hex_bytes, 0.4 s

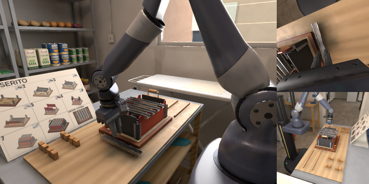R -86 340 552, 9 99 14, -58 17 -80, 13. Base. Camera 427, 0 31 95, 100 1 0

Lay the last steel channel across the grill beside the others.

7FD865A2A800800800E2C800800800
